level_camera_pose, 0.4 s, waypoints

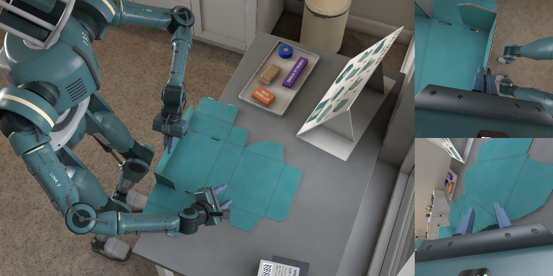R -24 1486 774, 52 53 68, 28 65 -71, 42. L -215 1485 953, -16 91 -39, -92 1 39, 3. Base. Camera 2322, -5 83 56, 100 5 0
R494871444552553568528565429042 L446871488484591461408501539003 B500500500

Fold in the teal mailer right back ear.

R488869446554546570525571435066 L446871488484591461408500539000
